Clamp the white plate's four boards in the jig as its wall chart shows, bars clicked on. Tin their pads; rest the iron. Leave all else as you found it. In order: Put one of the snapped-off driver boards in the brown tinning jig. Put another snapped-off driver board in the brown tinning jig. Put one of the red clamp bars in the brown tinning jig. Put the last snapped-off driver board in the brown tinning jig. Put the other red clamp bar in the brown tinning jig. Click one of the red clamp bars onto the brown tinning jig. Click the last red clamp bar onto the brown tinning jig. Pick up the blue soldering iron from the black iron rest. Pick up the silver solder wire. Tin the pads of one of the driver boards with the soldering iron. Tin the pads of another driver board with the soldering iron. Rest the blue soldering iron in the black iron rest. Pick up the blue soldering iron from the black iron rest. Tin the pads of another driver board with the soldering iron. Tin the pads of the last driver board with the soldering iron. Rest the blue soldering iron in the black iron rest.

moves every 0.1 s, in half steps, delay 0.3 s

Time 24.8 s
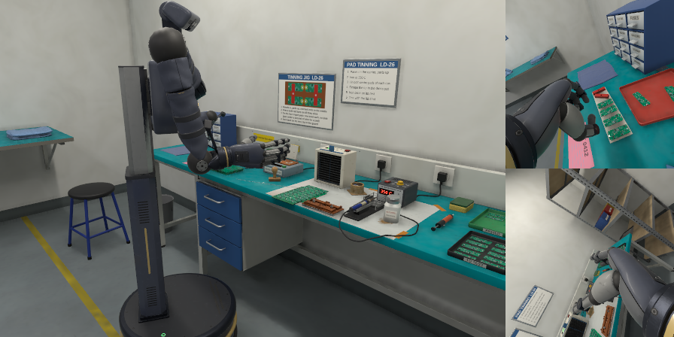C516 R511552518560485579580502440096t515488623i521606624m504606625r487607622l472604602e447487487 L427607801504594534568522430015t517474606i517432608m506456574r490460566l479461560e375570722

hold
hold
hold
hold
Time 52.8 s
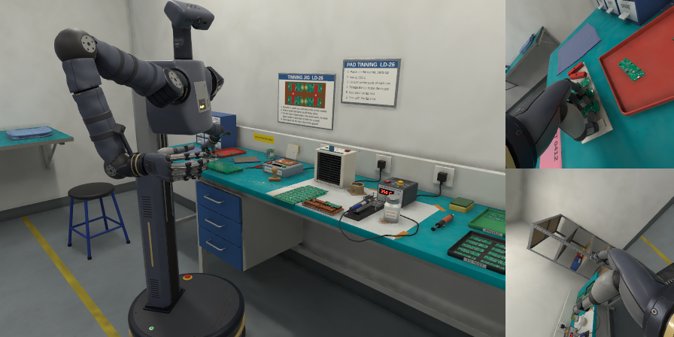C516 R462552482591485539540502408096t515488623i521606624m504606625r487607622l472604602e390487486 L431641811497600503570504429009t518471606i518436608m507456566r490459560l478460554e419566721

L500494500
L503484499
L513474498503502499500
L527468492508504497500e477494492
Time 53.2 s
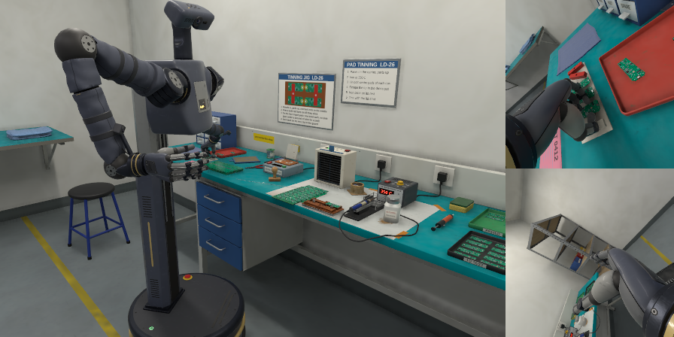C516 R462552482591485539540502408096t515488623i521606624m504606625r487607622l472604602e390487486 L431641811497600502570504429009t518471606i518436608m507456566r490459560l478460554e419566721

L550454481514506498500
L570442474516510499500
L587436464522514498500
L594436454524516497500
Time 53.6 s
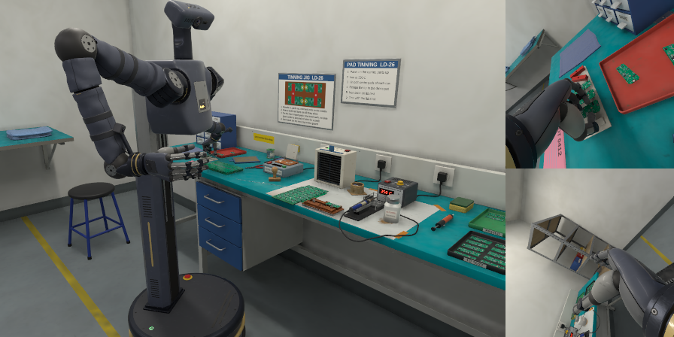C516 R462552482591485539540502408096t515488623i521606624m504606625r487607622l472604602e390487486 L435635810498600506569506428009t518471607i518436608m507456566r490459560l478460554e416565720

L596444442525516495500e483512473
L595452430527518492500e485514472
L591460421528518490500e488520467
L591464417528518490500e495524466
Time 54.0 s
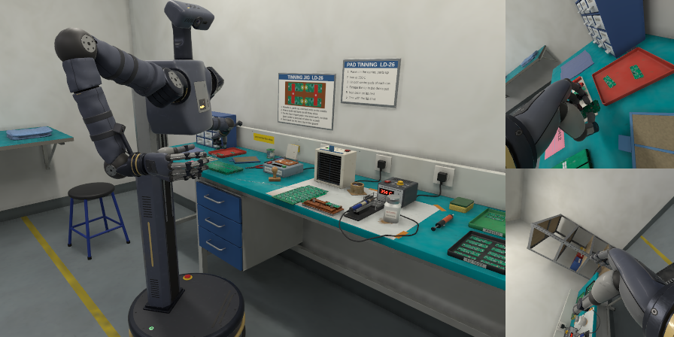C516 R462552482591485539540502408096t515488623i521606624m504606625r487607622l472604602e390487486 L453621802501597523562517423009t518471607i518436608m507456566r490459559l478460554e411567715

L589466416530520491500e502526470
L589468416528520490500e509526473
L589472416525520491500e516526479
L590474414523520490500e520524483
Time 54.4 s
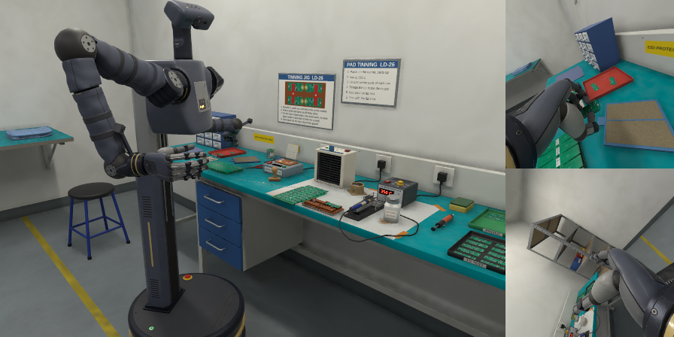C516 R462552482591485539540502408096t515488623i521606624m504606625r487607622l472604602e390487486 L473612786512590541553530420009t518471607i518436608m507456566r490459559l478460554e409571709

L587478412519522490500e522524484
L586480409515524490500e523522487
L582484408513526489500e524522488
L580486408510526489500e526522489
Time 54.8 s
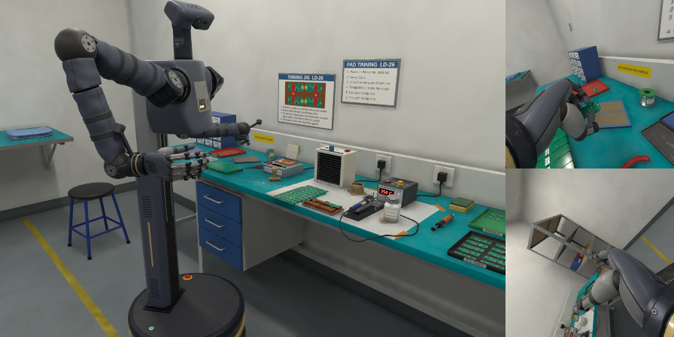C516 R462552482591485539540502408096t515488623i521606624m504606625r487607622l472604602e390487486 L492605768525580555544541420009t518471607i518436608m507456566r490459559l478460554e411576704

L578490408506526489500e528520490
L579492406501528489500e532520490
L579494406500530491500e534520491
L577496405499530493500e537520490
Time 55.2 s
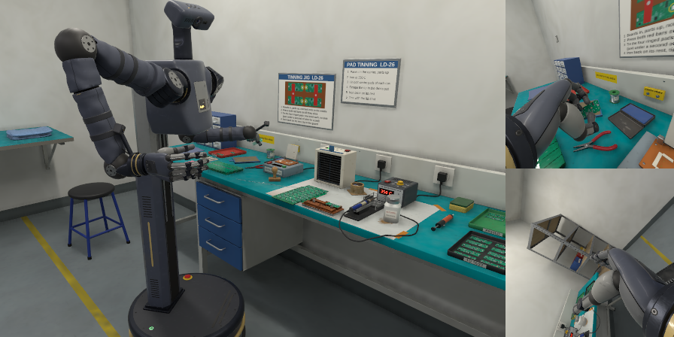C516 R462552482591485539540502408096t515488623i521606624m504606625r487607622l472604602e390487486 L510602748541573555532546417009t518471607i518436608m507456566r490459559l478460554e417581701

L573498403498528495500e540520487
L570500401496528495500e544522485
L569504398494528499500e547522484
L569504398493530501500e550520481
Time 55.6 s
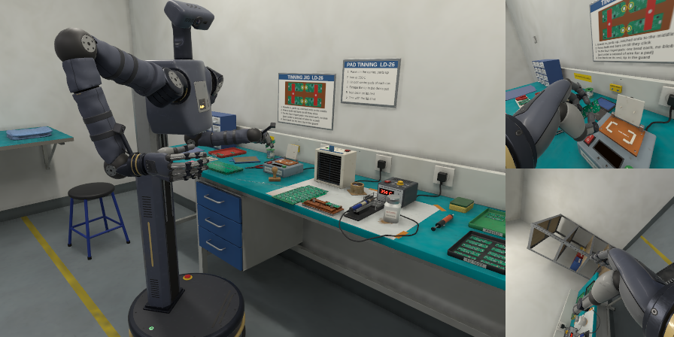C516 R462552482591485539540502408096t515488623i521606624m504606625r487607622l472604602e390487486 L527600727555570546517544412009t518471607i518436608m507456566r490459559l478460554e425585699

L567506398492530503500e552518478
L564508396490528506500e554518474
L562510395491528509500e557518469
L558512393492528511500e559518465
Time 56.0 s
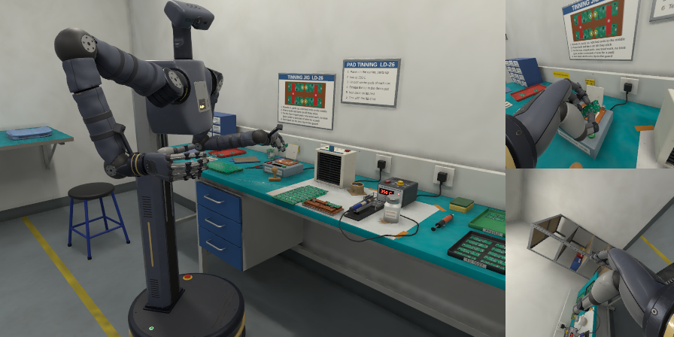C516 R462552482591485539540502408096t515488623i521606624m504606625r487607622l472604602e390487486 L542601705564571530498541409009t518471607i518436608m507456566r490459559l478460554e435590695

L555516391492526516500e563516458
L553520390492524520500e566512451
L549524390494524524500e570508449
L544528385496524529500e583498462
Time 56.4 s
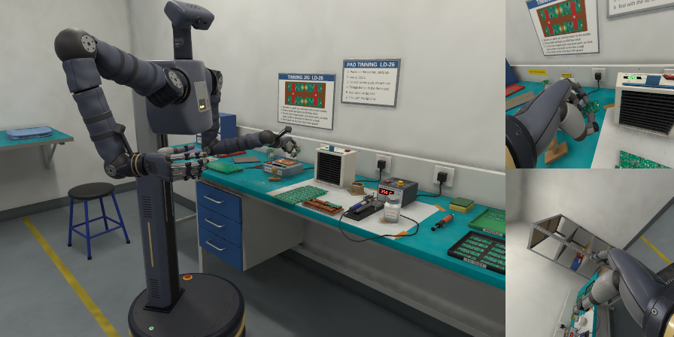C516 R462552482591485539540502408096t515488623i521606624m504606625r487607622l472604602e390487486 L555604682562577513478534409009t518471607i518436608m507456566r490459559l478460554e447594688

L542530385497522532500e594490468
L541530388498520533500e600482469
L537534386498520535500e598476463
L533538386499520536500e584474443
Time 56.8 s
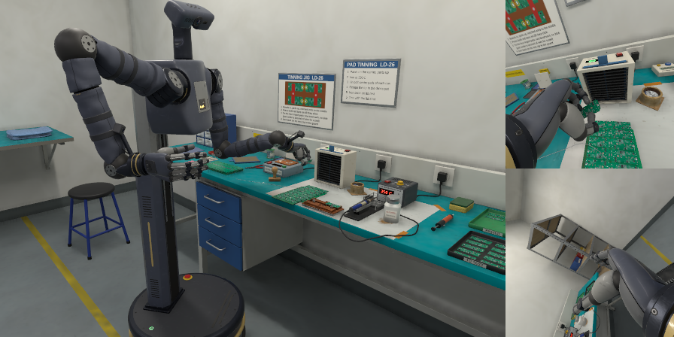C516 R462552482591485539540502408096t515488623i521606624m504606625r487607622l472604602e390487486 L565610657548588501457525413009t518471607i518436608m507456566r490459559l478460554e463596678

L523546388503520533500e562476424
L510554390504520531500e545478418
L500558401506516528500
L493556415509514523500
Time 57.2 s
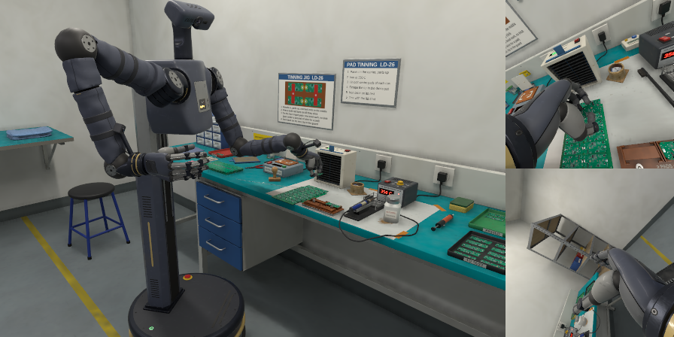C516 R462552482591485539540502408096t515488623i521606624m504606625r487607622l472604602e390487486 L571618632524597496440511421009t518471607i518436608m507456566r490459559l478460554e483591669

L491544439507510517500e523480456
L494528463503506511500e524482481
L499514484e516488495
hold
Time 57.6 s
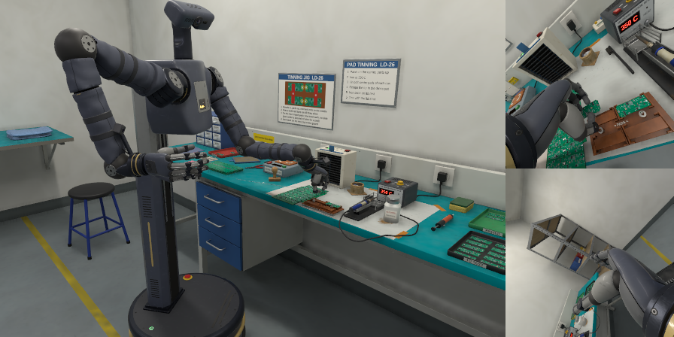C516 R462552482591485539540502408096t515488623i521606624m504606625r487607622l472604602e390487486 L570630612504600500430503428009t518471607i518436608m507456566r490459559l478460554e491586652

hold
hold
hold
hold
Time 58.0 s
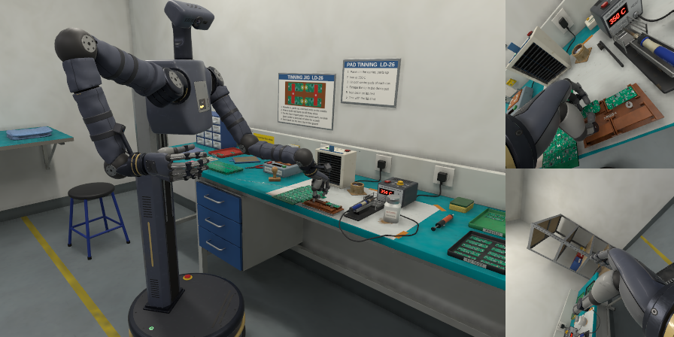C516 R462552482591485539540502408096t515488623i521606624m504606625r487607622l472604602e390487486 L570633609501600501429502429009t518471607i518436608m507456566r490459559l478460554e495584649

hold
hold
L498510499501500503500
L498520499e506496501
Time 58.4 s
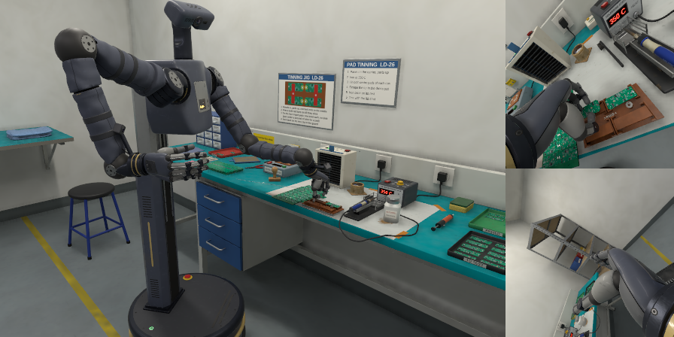C516 R462552482591485539540502408096t515488623i521606624m504606625r487607622l472604602e390487486 L570633609501600501429502429009t518471607i518436608m507456566r490459559l478460554e495584649

L500520500e511494506
L502516501e508496506
L500512500e504498502
L500510500
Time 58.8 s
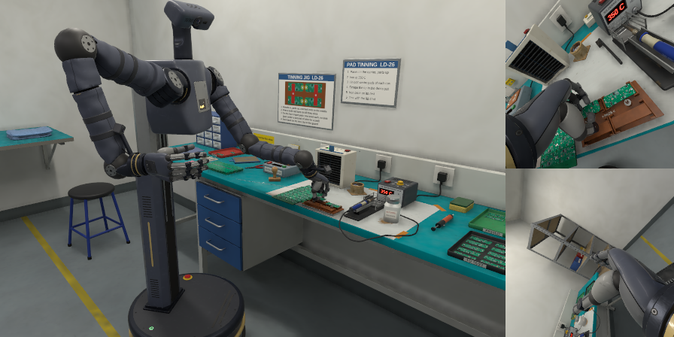C516 R462552482591485539540502408096t515488623i521606624m504606625r487607622l472604602e390487486 L570636609500600502429501429009t518471607i518436608m507456566r490459559l478460554e495583649

L500506500
hold
hold
Lt500498499i500503499
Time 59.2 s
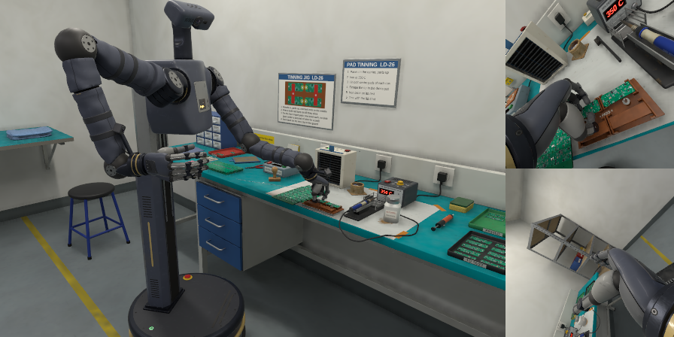C516 R462552482591485539540502408096t515488623i521606624m504606625r487607622l472604602e390487486 L570638609500600501429501429009t518471607i518436608m507456566r490459559l478460554e496583650

Lt500499500i500501500
Lt500501500i500499500
Lt500503500i500498500
Lt500504500i500497500
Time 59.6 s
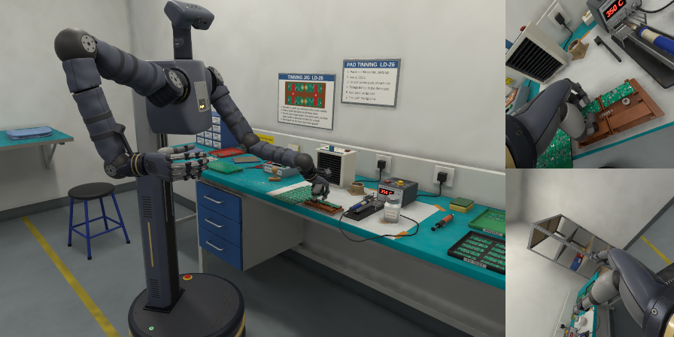C516 R462552482591485539540502408096t515488623i521606624m504606625r487607622l472604602e390487486 L570638609500600501429501429009t517471607i518436608m507456566r490459559l478460554e496583649

Lt500502500
hold
Li500499500
L500496500
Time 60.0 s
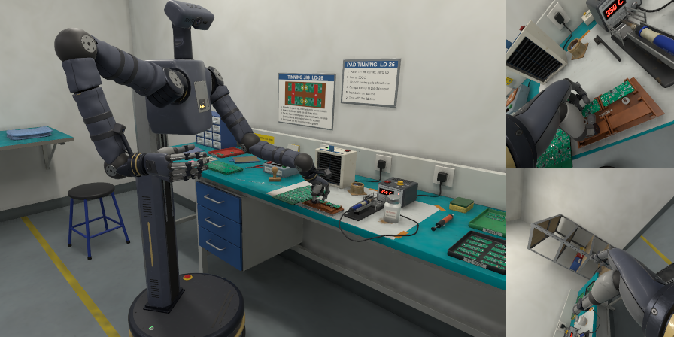C516 R462552482591485539540502408096t515488623i521606624m504606625r487607622l472604602e390487486 L570638609500600501429501429014t517474606i518434608m507456566r490459559l478460554e496583649

L501478503
L502460510499500497500m500500503r500500502l500500502
L504450531497496492500m500500505l500501504
L507448556494492486500m500500506r500500502
